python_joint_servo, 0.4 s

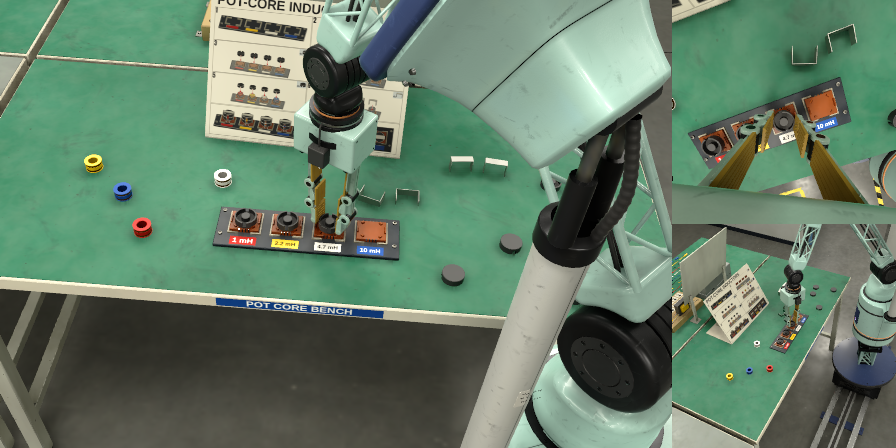R joints -24 33 130 -1 17 73, 555 235 51, 1 0 -100, -75 -67 0, 40. Torso joints 53. Base. Camera -373 542 1065, 65 -22 -73, -28 -96 5
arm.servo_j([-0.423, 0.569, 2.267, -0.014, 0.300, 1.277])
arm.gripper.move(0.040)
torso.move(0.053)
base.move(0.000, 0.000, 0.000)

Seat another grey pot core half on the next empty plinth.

arm.servo_j([-0.423, 0.573, 2.268, -0.014, 0.294, 1.277])
arm.gripper.move(0.027)
